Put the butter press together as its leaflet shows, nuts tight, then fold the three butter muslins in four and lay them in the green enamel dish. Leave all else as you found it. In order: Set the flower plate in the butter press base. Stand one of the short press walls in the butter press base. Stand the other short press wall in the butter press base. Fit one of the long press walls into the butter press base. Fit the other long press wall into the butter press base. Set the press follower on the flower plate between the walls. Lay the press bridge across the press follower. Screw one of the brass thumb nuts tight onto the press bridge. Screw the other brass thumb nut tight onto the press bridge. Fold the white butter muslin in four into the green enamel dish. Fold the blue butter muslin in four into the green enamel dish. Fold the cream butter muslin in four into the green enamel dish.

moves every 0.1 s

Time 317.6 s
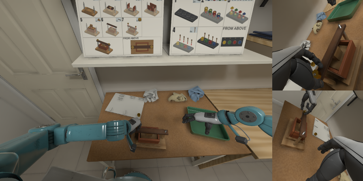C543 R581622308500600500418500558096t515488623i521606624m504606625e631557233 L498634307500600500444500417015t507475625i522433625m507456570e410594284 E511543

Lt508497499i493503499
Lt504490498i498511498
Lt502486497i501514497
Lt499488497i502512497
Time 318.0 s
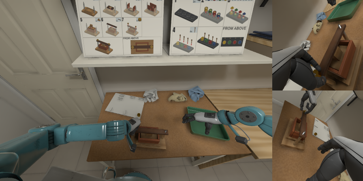C543 R581622308500600500418500558096t515488623i521606624m504606625e631557233 L498634307500600500444500417005t515468623i516439624m507456570e410594284 E511543

Lt497493498
Li502504499
Lt497498500i503502499
Lt496497501i503502500
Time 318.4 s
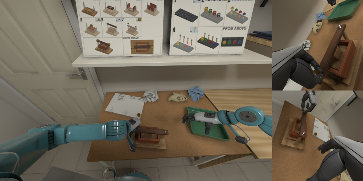C543 R581622308500600500418500558096t515488623i521606624m504606625e631557233 L498634307500600500444500417000t512461621i519447622m507456570e410594284 E511543

Lt496496501i503502500
Lt496495500i503503500
Li503503500
L500501501t497495500i502503500
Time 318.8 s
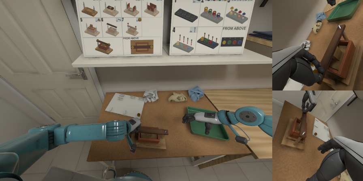C543 R581622308500600500418500558096t515488623i521606624m504606625e631557233 L498634307500600500444500417000t510458623i523450622m507456570e410594284 E511543

Lt490507501i506491503
Lt488510501i508489503
Lt489510500i508489502
Lt497508500i502492501
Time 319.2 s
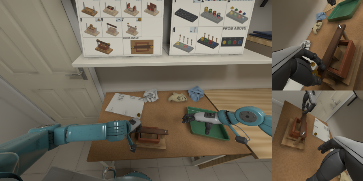C543 R581622308500600500418500558096t515488623i521606624m504606625e631557233 L498635307500600500444500417003t499467624i531441625m507456570e410594284 E511543

Lt506508500i494492500
Lt513508500i487492500
Lt515507500i486494500
Lt510501500i490500500
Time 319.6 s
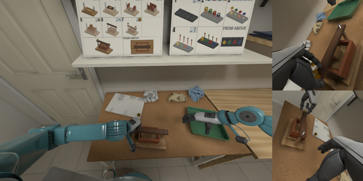C543 R581622308500600500418500558096t515488623i521606624m504606625e631557233 L498635307500600500444500417016t510475624i520432625m507456570e410594284 E511543

Lt505493499i496508499
Lt502486498i500514498
Lt499486497i502514497
Lt498491498
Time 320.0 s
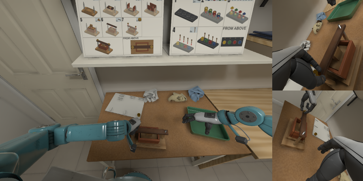C543 R581622308500600500418500558096t515488623i521606624m504606625e631557233 L498634307500600500444500417000t515465623i516442624m507456570e410594284 E511543

Lt497495499i502506498
Lt497498499i502502499
Lt497497500i503501500
Lt497497500i504502500
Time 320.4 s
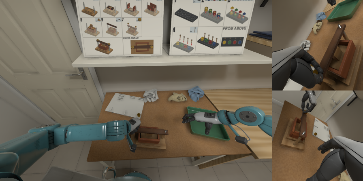C543 R581622308500600500418500558096t515488623i521606624m504606625e631557233 L498635307500600500444500417000t511460621i519448622m507456570e410594284 E511543

Lt496496500i504502500
Lt496495500i503503500
Li502503500
Lt491507502i506492503
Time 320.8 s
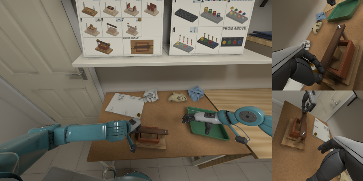C543 R581622308500600500418500558096t515488623i521606624m504606625e631557233 L498634307500600500444500417000t509458623i524451622m507456570e410594284 E511543

Lt489509501i507490503
Lt488509501i507490503
Lt495507500i503493501
Lt503507500i496493500
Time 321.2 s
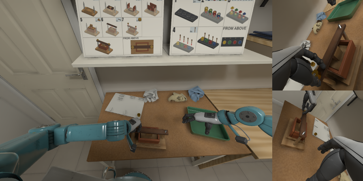C543 R581622308500600500418500558096t515488623i521606624m504606625e631557233 L498635307500600500444500417005t497468625i531440626m507456570e410594284 E511543

Lt512508500i490492500
Lt515508500i486493500
Lt512504500i489497500
Lt507496499i494505499
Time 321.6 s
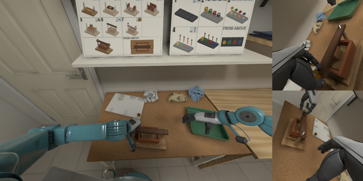C543 R581622308500600500418500558096t515488623i521606624m504606625e631557233 L498635307500600500444500417017t512476625i517431625m507456570e410594284 E511543

Lt503488498i499512498
Lt502485497i501514497
Lt498489497i502511497
Lt497494498
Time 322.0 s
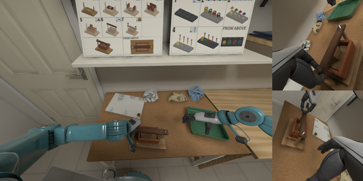C543 R581622308500600500418500558096t515488623i521606624m504606625e631557233 L498635307500600500444500417000t515463622i517445623m507456570e410594284 E511543

Lt496497499i502503499
Lt497498500i503502500
Lt497497500i504502500
Lt496496501i503502500
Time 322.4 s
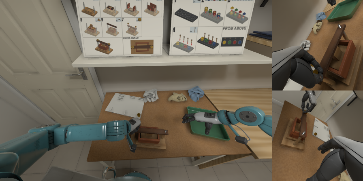C543 R581622308500600500418500558096t515488623i521606624m504606625e631557233 L498635307500600500444500417000t511460621i520448622m507456570e410594284 E511543

Li503503500
Lt496495500i502503500
Li502503500
Lt490508501i506491503
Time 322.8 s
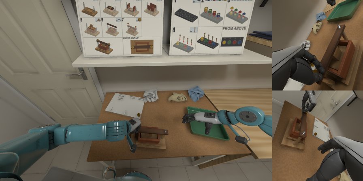C543 R581622308500600500418500558096t515488623i521606624m504606625e631557233 L498634307500600500444500417000t509458623i524451622m507456570e410594284 E511543

Lt488511501i508488503
L499501502i507489502
Lt498508500i500492501
Lt508509500i493492500
